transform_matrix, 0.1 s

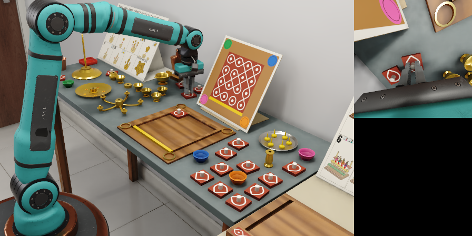R 735 53 26, 0 0 -100, -100 7 0, 11. Camera -83 -1249 703, 45 76 -46, 86 -51 0
matrix: -0.069 -0.998 0.002 0.735 -0.998 0.069 0.001 0.053 -0.001 -0.002 -1.000 0.026; gripper: 0.011

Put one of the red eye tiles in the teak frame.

matrix: -0.069 -0.998 0.003 0.735 -0.998 0.069 0.001 0.053 -0.001 -0.003 -1.000 0.030; gripper: 0.000
